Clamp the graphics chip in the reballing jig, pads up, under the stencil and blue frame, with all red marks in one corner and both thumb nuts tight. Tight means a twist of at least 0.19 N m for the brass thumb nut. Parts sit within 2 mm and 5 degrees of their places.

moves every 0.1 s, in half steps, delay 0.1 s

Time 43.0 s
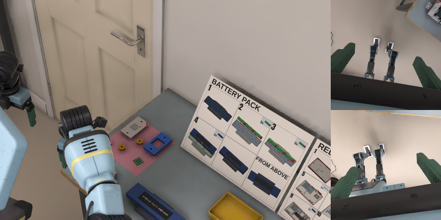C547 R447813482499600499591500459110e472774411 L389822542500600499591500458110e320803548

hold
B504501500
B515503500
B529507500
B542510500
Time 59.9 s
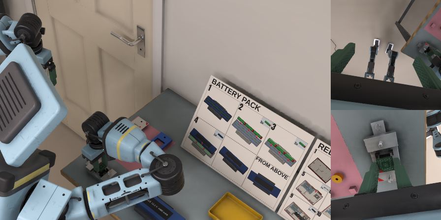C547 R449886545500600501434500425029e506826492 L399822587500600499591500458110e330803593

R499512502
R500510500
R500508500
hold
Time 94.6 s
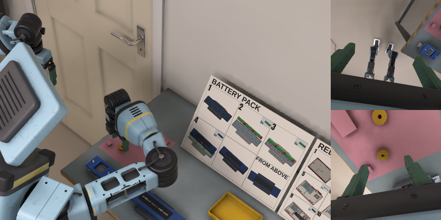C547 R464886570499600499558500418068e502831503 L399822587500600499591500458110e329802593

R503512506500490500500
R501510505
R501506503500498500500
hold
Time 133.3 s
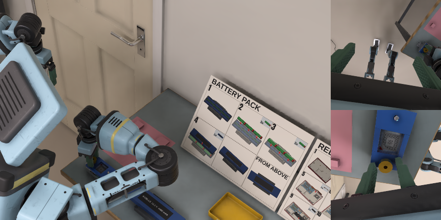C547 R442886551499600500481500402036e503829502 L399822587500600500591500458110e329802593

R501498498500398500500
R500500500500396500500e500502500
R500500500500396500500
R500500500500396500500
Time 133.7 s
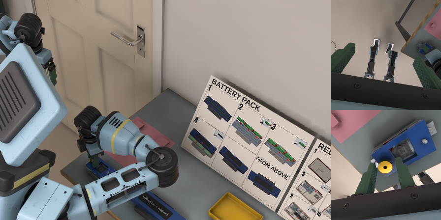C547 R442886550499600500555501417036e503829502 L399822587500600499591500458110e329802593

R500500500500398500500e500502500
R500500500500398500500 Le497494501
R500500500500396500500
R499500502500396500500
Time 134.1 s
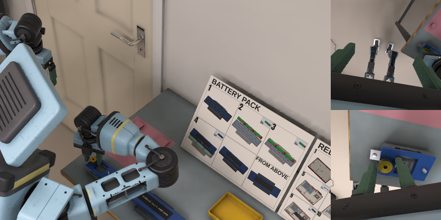C547 R442886549499600499598501479036e503830502 L399822587500600499591500458110e329802593

R498502499498398499500
R500500500500404500500
R500500500500440500500
R501500498500478500500
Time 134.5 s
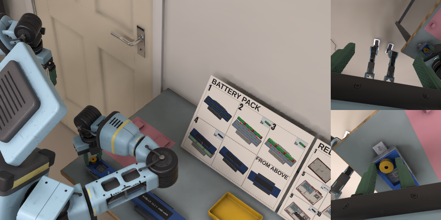C547 R442886549500600499585501552036e503831502 L399822587500600499591500458110e329802593

hold
hold
R500500500500502500495
hold
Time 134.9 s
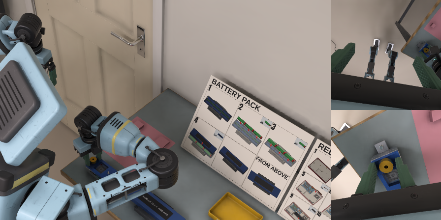C547 R442886549500600499580501560036e503832502 L399822587500600499591500458110e329802593

R500500500500500500495
hold
R500500500500500500495
hold
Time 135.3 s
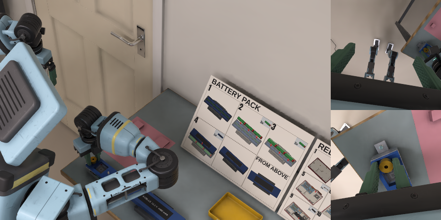C547 R442886549500600499580501560026e503832502 L399822587500600499591500458110e329802593

R498500499500500500495
hold
R498500499500506500500
R500500500500544500500e499492502
R500500500500584500500 Le500500500
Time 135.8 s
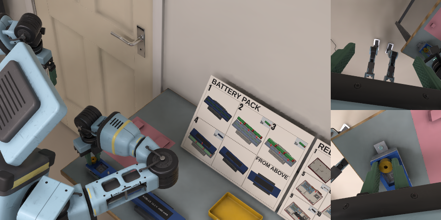C547 R442886549500600499581500559023e503832502 L399822587500600499591500458110e329802593

R501500498500602500500
R501500498500606500500
R501500498500608500505
R501500498500606500500
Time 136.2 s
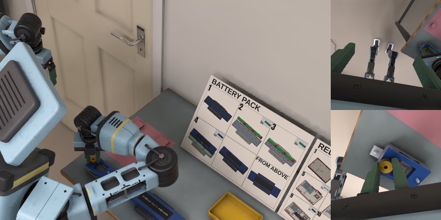C547 R442886549500600499600500493023e503829502 L399822587500600499591500458110e329802593

R501500498499606502500
R501500498499606502500
R501500498500606500500e500494500
R501500498500606500500
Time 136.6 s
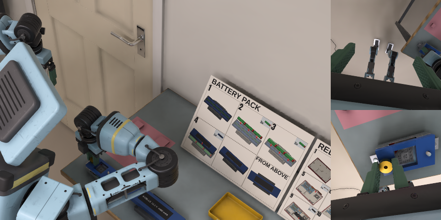C547 R441886550499600500564501423023e503830502 L399822587500600499591500458110e329802593

R501500498500606500500
R501500498500606500500e498492499
R501500498500606500500
R501500498500598500500
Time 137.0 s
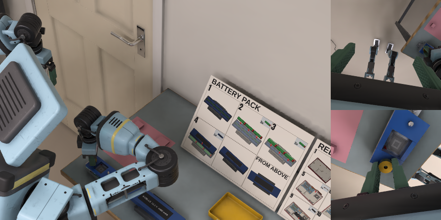C547 R442886551499600501490501401023e503829502 L399822587500600499591500458110e329802593

R501500498498562499500
hold
R501500498499504502500
hold
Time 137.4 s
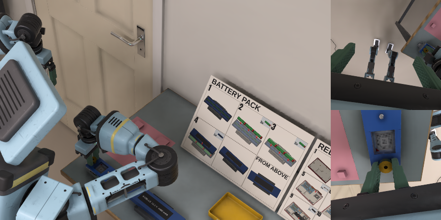C547 R442886551500600501446501416023e503829502 L399822587500600499591500458110e329801593

hold
R501500498500538500500e500492500
R501500498498578499500
R501500498498592499500
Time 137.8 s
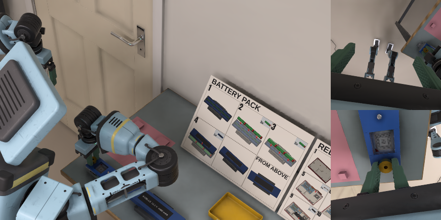C547 R442886551499600501437500423023e503828502 L399822587500600499591500458110e329802593

R499500497500586500500
R499500497500554500500
R499500497500520500500
hold
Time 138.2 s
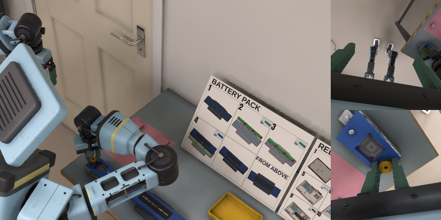C547 R443886551500600501405500469023e503828502 L399822587500600499591500458110e329802593

hold
R499500497500538500500
R499500497500576500500
R499500497497592501500
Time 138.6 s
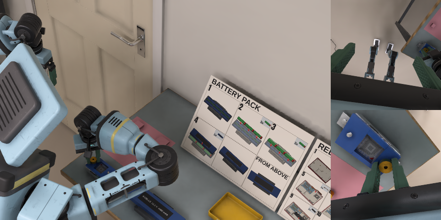C547 R443886551500600502402501482023e503828502 L399822587500600499591500458110e329802593

R499500497497586501500e500492500
R499500497500554500500
R499500497500520500500
hold
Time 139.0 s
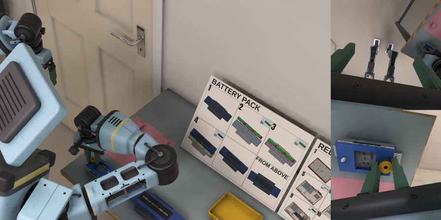C547 R443886551501600501407500538023e503827502 L399822587500600499591500458110e329802593

hold
R499500497500500500492
R499500497500504500500
R499500497500528500500
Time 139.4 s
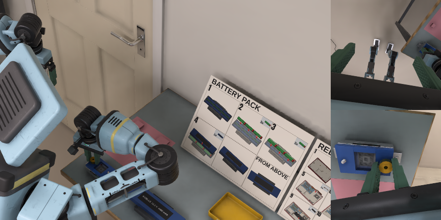C547 R443886550501600501408500540023e503827502 L399822587500600499591500458110e329802593

R499500497499550502500
R499500497497538501500
hold
R499500497500504500500
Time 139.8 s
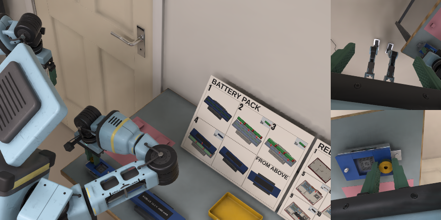C547 R443886550501600501421500561023e503827502 L399822587500600499591500458110e329802593

hold
hold
hold
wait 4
R499500497500538500500
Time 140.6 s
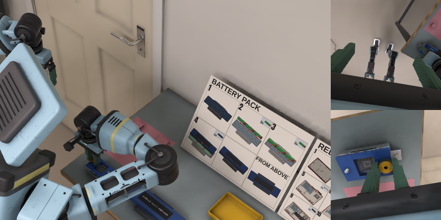C547 R443886550501600501422500562023e503827502 L399822587500600499591500458110e329802593

R499500497500570500500e498492499
R499500497499552502500 Le500502500
Re500496500
R499500497498504499500
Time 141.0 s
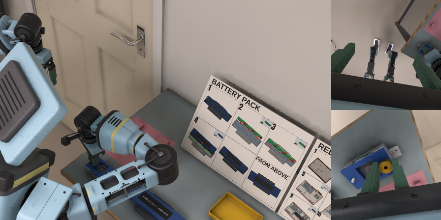C547 R443886550501600501446500584023e503827502 L399823587500600499591500458110e329802593

hold
hold
R499500497499538502500
R499500497499572502500
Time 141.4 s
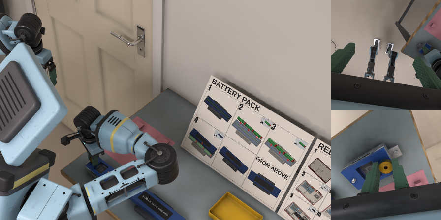C547 R443886550501600501450500586023e502826502 L399822587500600499591500458110e329802593

R499500497500554500500
R499500497500520500500
hold
hold
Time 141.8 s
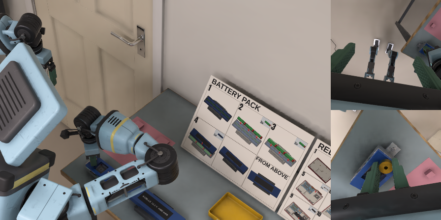C547 R443886550501600501479500598023e502826502 L399822587500600499591500458110e329802593

R501500498497540501500e498492499
R501500498497572501500
R501500498500554500500
hold
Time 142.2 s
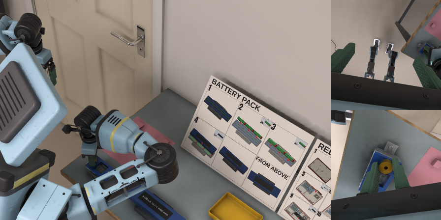C547 R443886549501600499510500599024e502825502 L399822587500600499591500458110e329802593

hold
hold
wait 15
R501500498498500499515
R501500498498500499514
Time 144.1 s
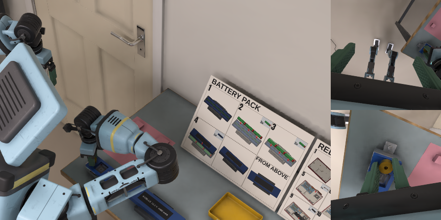C547 R443886549501600500514500599024e502825502 L399822587500600499591500458110e329802593

R501498498500500500500
R500498500
hold
hold
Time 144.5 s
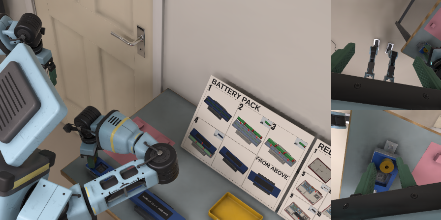C547 R443886549501600500514500599038e502825501 L399822587500600499591500458110e329802593

hold
R500492500500490500500
R500484500500480500500
R500482500500472500500
R501484498500466500500
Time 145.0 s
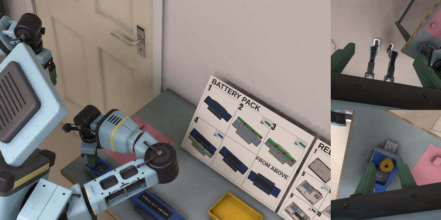C547 R443884549501600500507500600038e502824501 L399822587500600499591500458110e329802593

R500486500500462500500
R502486501500462500500
R500488500500462500500
R502490501500462500500e498492499
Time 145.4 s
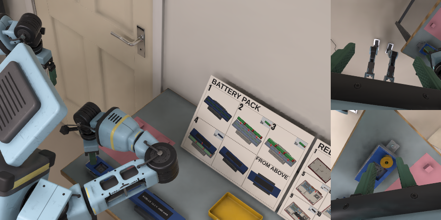C547 R443881549501600500479500598038e502824501 L399822587500600499591500458110e329802593

R504492505500462500500
R509492508500462500500
R515494511500462500500
R517496514500462500500
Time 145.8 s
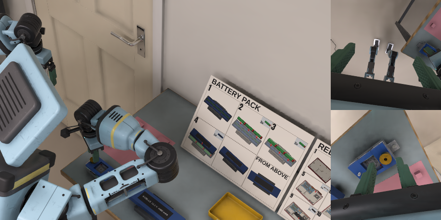C547 R444879550501600500452500588038e502823501 L399822587500600499591500458110e329802593

R519500515500462500500
R523502516500462500500
R523500516500462500500
R524500518500462500500
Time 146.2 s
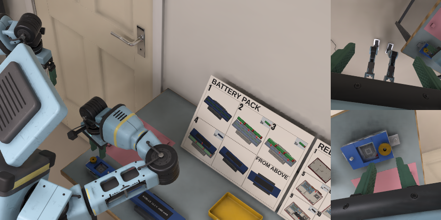C547 R449879554501600500429500570038e503825500 L399822587500600499591500458110e329802593

R526502519500462500500
R528502520500462500500e502500497
R528502520501462498500
R529502521503462499500
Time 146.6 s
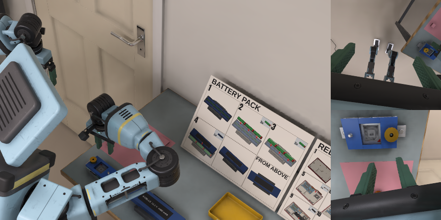C547 R454879558500600500412500547038e503826499 L399822587500600499591500458110e329802593

R528502523500462500500
R528500523500462500500
R528500523500462500500
R531498522500462500500
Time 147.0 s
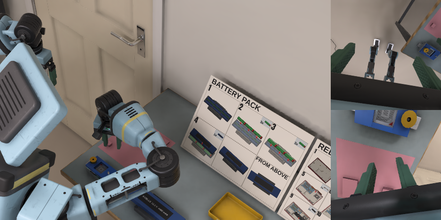C547 R460879563500600501402500520038e504827499 L399822587500600499591500458110e329802593

R528498523500462500500
R528498523500462500500
R531498522501462498500
R531502522501460498500
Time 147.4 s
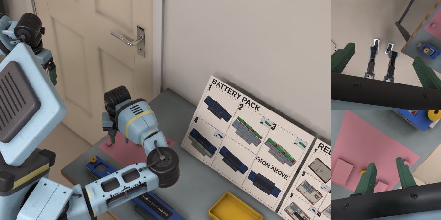C547 R467879568500600500400500491038e503828500 L399822587500600499591500458110e329802593

R528506520500460500500
R526510519500462500500e497500505
R526512519502462501500
R524514518502462501500
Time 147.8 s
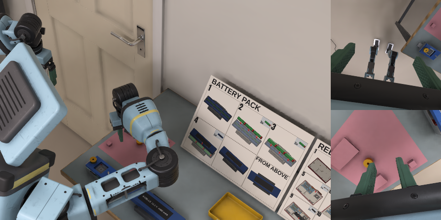C547 R473880573500600501407500462038e503829502 L399822587500600499591500458110e329802593

R522518517500462500500
R522518517500462500500
R522518515500462500500
R518516513501462498500
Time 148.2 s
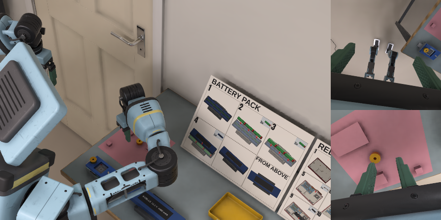C547 R478883577499600501422500437038e502831503 L399822587500600499591500458110e329802593

R516516512501462498500
R513516510500462500500
R508512507500462500500
R503510502500462500500
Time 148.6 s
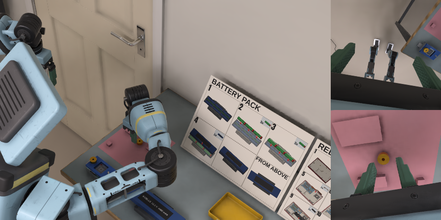C547 R481887579499600501443500418038e502833504 L399822587500600499591500458110e329802593

R500508500500468500500
R500504500500478500500
R500500500500488500500
R500500500
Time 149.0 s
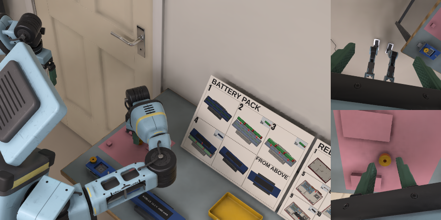C547 R481889580499600500464500407038e502834504 L399822587500600499591500458110e329802593

hold
hold
R502506501
R502512501
R502516501
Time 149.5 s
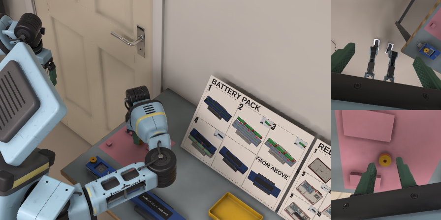C547 R481889580499600500466500406038e502834504 L399822587500600499591500458110e329802593

R502518501
R500518500
R498514499
R497510501
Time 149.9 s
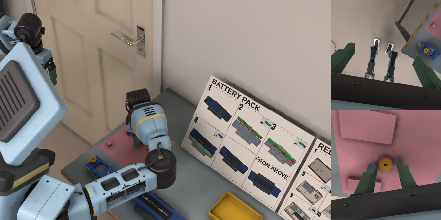C547 R482893580499600500466500406038e502836505 L399822587500600499591500458110e329802593

R499508502
hold
hold
hold
